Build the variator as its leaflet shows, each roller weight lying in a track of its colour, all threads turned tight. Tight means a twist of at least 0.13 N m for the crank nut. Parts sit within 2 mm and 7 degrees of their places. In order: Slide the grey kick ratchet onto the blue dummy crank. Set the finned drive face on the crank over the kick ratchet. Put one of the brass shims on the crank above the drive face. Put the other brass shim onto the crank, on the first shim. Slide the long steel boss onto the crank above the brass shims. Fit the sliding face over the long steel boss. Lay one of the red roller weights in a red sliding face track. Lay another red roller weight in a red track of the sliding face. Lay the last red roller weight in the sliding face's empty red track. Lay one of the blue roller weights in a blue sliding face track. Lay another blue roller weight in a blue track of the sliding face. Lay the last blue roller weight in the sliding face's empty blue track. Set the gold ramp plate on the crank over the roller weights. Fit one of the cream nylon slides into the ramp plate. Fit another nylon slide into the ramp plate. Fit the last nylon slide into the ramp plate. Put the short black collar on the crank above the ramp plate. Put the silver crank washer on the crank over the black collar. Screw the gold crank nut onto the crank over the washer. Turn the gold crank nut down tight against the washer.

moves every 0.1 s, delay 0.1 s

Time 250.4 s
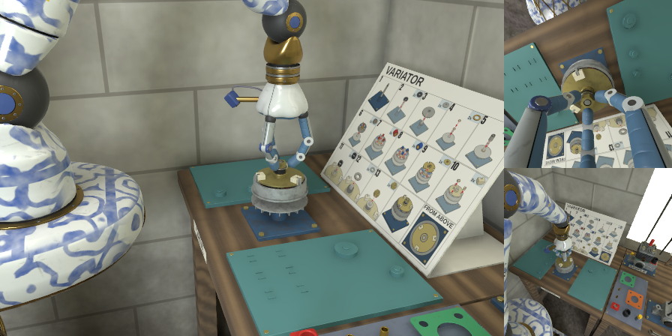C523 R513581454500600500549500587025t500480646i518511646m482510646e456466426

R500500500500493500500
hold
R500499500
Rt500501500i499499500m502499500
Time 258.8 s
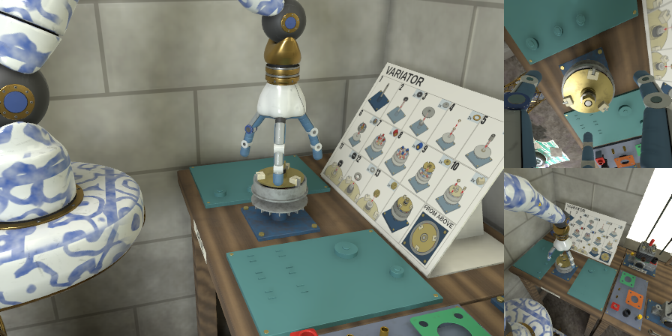C523 R513581454500600500582500442142t500420647i570540647m431540647e452467436

R500519500t500511500i491495500m509495500
R500523500t500507500i491495500m509495500
R500519500i496498500m504498500
R500511500t500501500i496498500m504498500
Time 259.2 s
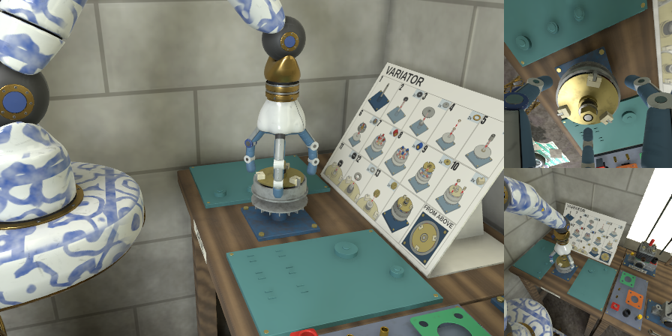C523 R513588453500600500582500442119t500434647i559534647m441534647e455470438

R500505500t500498500
Rt500500499
Rt500502501i494496501m506497501
Rt500501500i500499500m500499500
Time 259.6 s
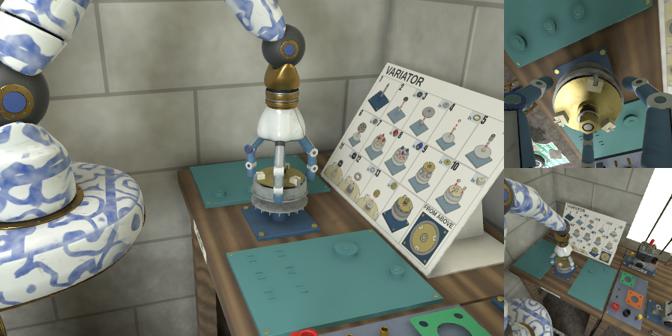C523 R513592453500600500582500443113t500435646i555532647m445532647e457471439

Rt500501500i500500499m500500499
Rt500504499i497499499m503498499
Rt500504500
Rt500504500i495497500m505497500
Rt500503500i495497500m505497500
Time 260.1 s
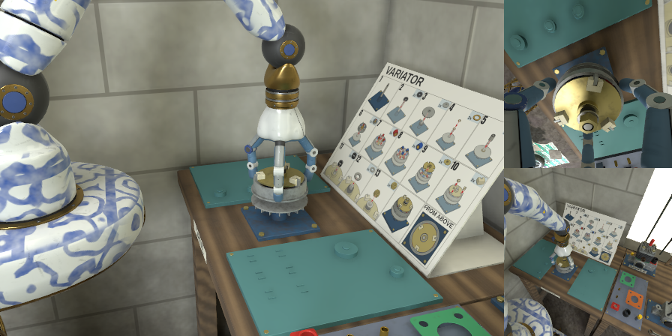C523 R513591453500600500582500442103t500440647i551530646m449529646e457471439

Rt500503500i495497500m505497500
Rt500503500i500499500m501500500
Rt500503500
Rt500505500i490495500m510494500
Rt500514500i478488498m522487498
Rt500523498i468482494m532481494
Rm532482493
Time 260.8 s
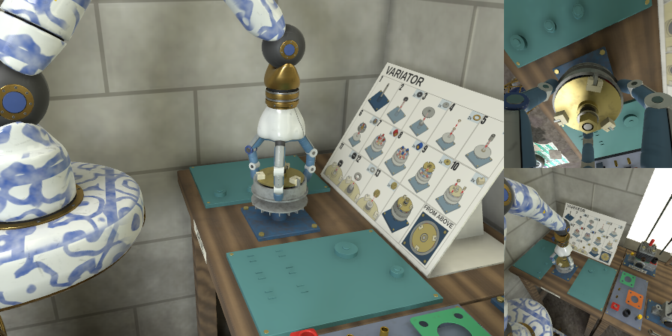C523 R513591453500600500582500442095t500444647i547527646m452528646e457471439

Rt500523497
R500500500499497500500
R500500500499494500500
R500500500500494500500
hold
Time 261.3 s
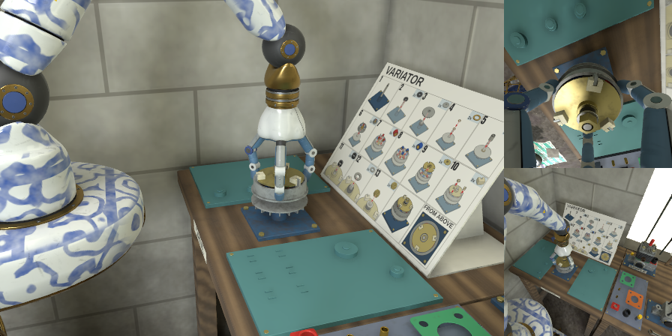C523 R513591453500600499583499445095t500444647i547528646m452527646e457471439

hold
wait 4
Rt500514499i481489498m520490498
Rt500502500i497498500m503498500
Rt500499500i501500500m499500500
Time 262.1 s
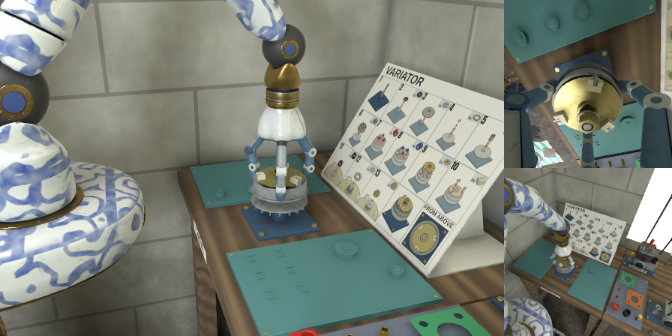C523 R513591453500600500585500448095t500444647i547528647m452527646e457471438

Rt500499500i501501500m499501500
Rt500498500i501501500m499501500
Rt500498500i502501500m499501500
Rt500493500i507503500m494504500
Rt500489500i511505500m491506500
Rt500492500
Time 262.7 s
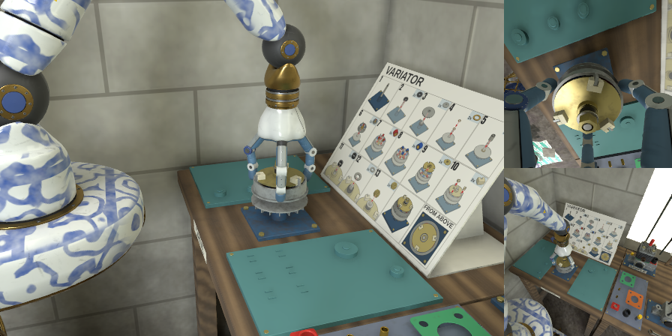C523 R513592453500600499585500448104t500439647i551530647m448530646e457471438

R500499500t500496500
Rm499501500
hold
hold
hold
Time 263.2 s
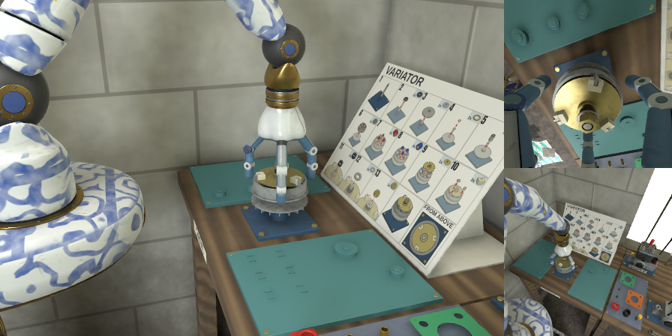C523 R513591453500600499585500448122t500431647i560534647m440534646e457471438

R500498500
R500494500
R500488500
R499479500
R499470499
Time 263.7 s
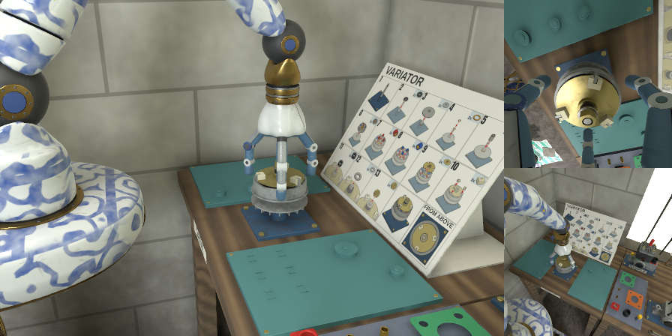C523 R513590454500600499585500448122t500431647i560534647m440534646e456470438

R499461499
R496455499
R489454497
R482458494
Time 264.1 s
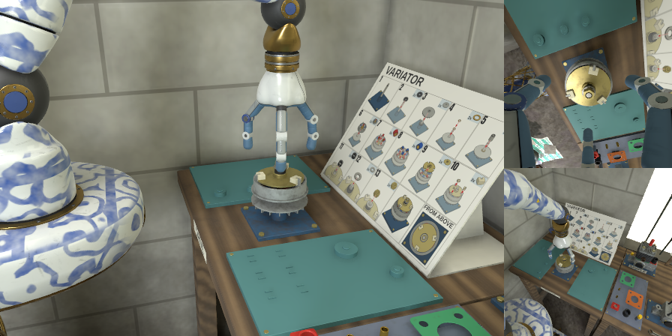C523 R512573453500600500585500448122t500431647i560534647m440534646e448464433

R477465493
R478474493
R484483494
R490491496
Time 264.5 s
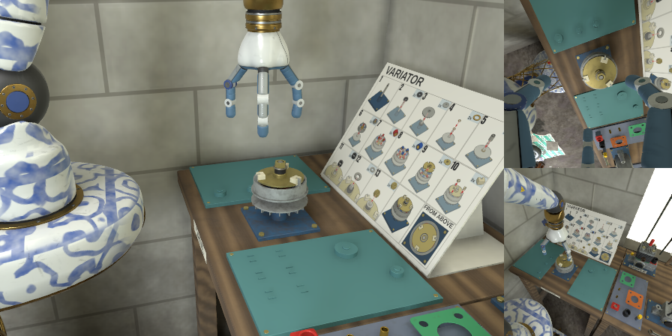C523 R503558451501600500585499448122t500431647i560534647m440534646e436457424

R496496499
R498499500
hold
hold
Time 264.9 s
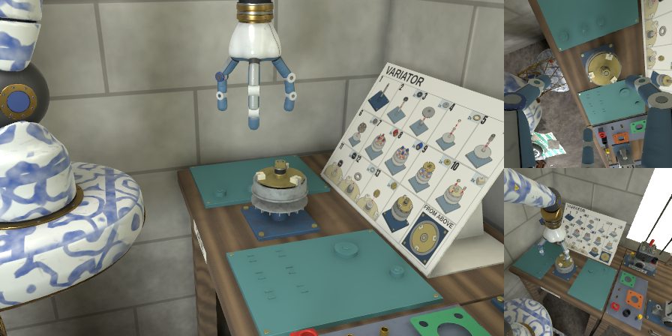C523 R501555450500600500585500448122t500431647i560534647m440534646e433456422

hold
hold
hold
hold
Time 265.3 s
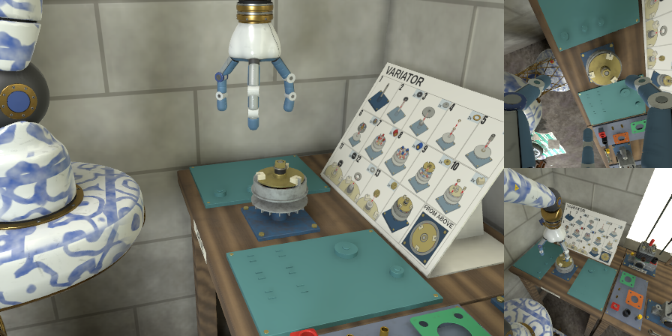C523 R501555450500600500585500448122t500431647i560534647m440534646e433456422

hold
hold
hold
hold
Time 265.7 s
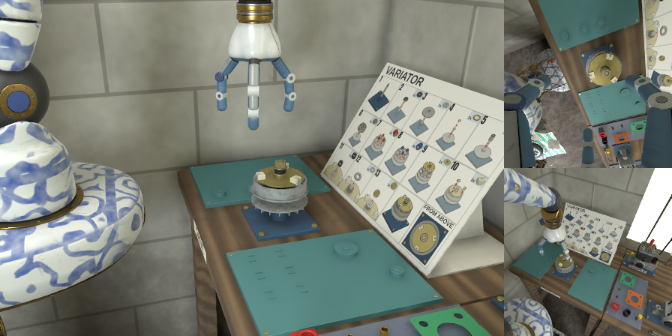C523 R501555450500600500585500448122t500431647i560534647m440534646e433456422

done
